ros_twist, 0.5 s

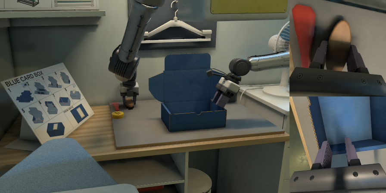R 198 -108 114, 8 46 -88, 99 -16 0, 31. L 580 196 41, 26 -4 -97, -15 -99 0, 44. Base. Camera -768 541 479, 91 -29 -28, -31 -95 -2

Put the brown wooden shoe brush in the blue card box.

right_twist: {linear: {x: 0.000, y: 0.000, z: 0.000}, angular: {x: 0.00, y: 0.00, z: 0.00}}
right_gripper: {position: 0.032}
left_twist: {linear: {x: -0.001, y: 0.000, z: 0.073}, angular: {x: 0.00, y: 0.00, z: 0.00}}
left_gripper: {position: 0.029}
cmd_vel: {linear: {x: 0.000, y: 0.000}, angular: {z: 0.000}}
